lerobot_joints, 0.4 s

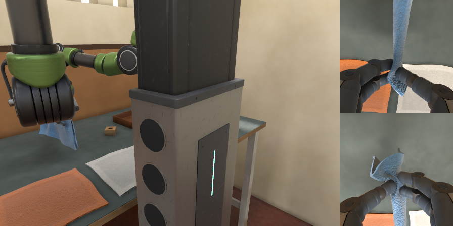R joints -21 23 75 36 -79 116, 578 40 170, 0 0 -100, -10 -99 0, 1, tips 0 -8 143, 12 10 145, -12 10 145. L joints -16 -5 110 39 -95 108, 410 56 169, 0 0 -100, -10 -99 0, 0, tips 0 6 141, 12 -10 144, -12 -11 145. Torso joints 773. Base. Camera -384 379 448, 63 -71 -31, -75 -66 0
{"right_j1.pos": -21.1, "right_j2.pos": 22.7, "right_j3.pos": 75.3, "right_j4.pos": 35.9, "right_j5.pos": -79.5, "right_j6.pos": 116.0, "right_grip.pos": 1, "right_thumb_x.pos": 0.0, "right_thumb_y.pos": -8.0, "right_thumb_z.pos": 142.6, "right_index_x.pos": 11.5, "right_index_y.pos": 10.4, "right_index_z.pos": 145.0, "right_middle_x.pos": -11.5, "right_middle_y.pos": 10.2, "right_middle_z.pos": 144.9, "left_j1.pos": -15.9, "left_j2.pos": -4.5, "left_j3.pos": 110.0, "left_j4.pos": 39.4, "left_j5.pos": -95.4, "left_j6.pos": 107.5, "left_grip.pos": 0, "left_thumb_x.pos": 0.0, "left_thumb_y.pos": 6.5, "left_thumb_z.pos": 141.2, "left_index_x.pos": 11.5, "left_index_y.pos": -10.3, "left_index_z.pos": 143.9, "left_middle_x.pos": -11.5, "left_middle_y.pos": -10.7, "left_middle_z.pos": 144.5, "t1.pos": 773.4, "forward.pos": 0.0, "left.pos": 0.0, "turn_left.pos": 0.0}

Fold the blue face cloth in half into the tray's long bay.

{"right_j1.pos": -20.6, "right_j2.pos": 22.4, "right_j3.pos": 75.8, "right_j4.pos": 36.2, "right_j5.pos": -79.8, "right_j6.pos": 115.7, "right_grip.pos": 0, "right_thumb_x.pos": 0.0, "right_thumb_y.pos": 8.2, "right_thumb_z.pos": 134.2, "right_index_x.pos": 11.5, "right_index_y.pos": -3.2, "right_index_z.pos": 139.6, "right_middle_x.pos": -11.5, "right_middle_y.pos": -3.5, "right_middle_z.pos": 138.9, "left_j1.pos": -16.6, "left_j2.pos": -4.4, "left_j3.pos": 110.0, "left_j4.pos": 39.1, "left_j5.pos": -95.1, "left_j6.pos": 108.1, "left_grip.pos": 0, "left_thumb_x.pos": 0.0, "left_thumb_y.pos": -6.5, "left_thumb_z.pos": 134.3, "left_index_x.pos": 11.5, "left_index_y.pos": 1.1, "left_index_z.pos": 139.0, "left_middle_x.pos": -11.5, "left_middle_y.pos": 1.3, "left_middle_z.pos": 140.0, "t1.pos": 773.4, "forward.pos": -2.9, "left.pos": -56.9, "turn_left.pos": 0.0}
